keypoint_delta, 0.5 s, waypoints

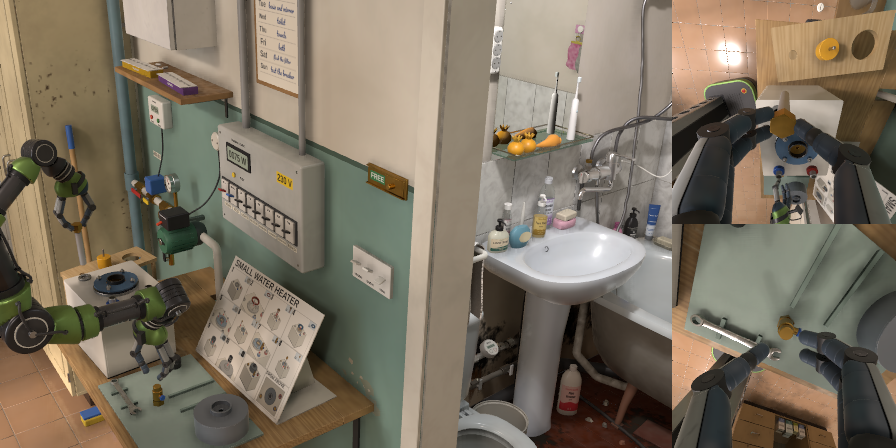R -452 1099 1583, 0 100 0, 93 0 -36, 32, tips 0 -25 146, 12 24 146, -12 24 147. L -733 854 1950, 0 100 1, 84 0 55, 20, tips 0 18 145, 12 -19 146, -12 -19 146. Base. Camera 1207, 0 40 92, 100 -1 0

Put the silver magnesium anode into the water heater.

R500499499497501502505501499t500500500i500500500m500499500 L519502456489500486510499507t500486494i500512496m500512496 B500499500
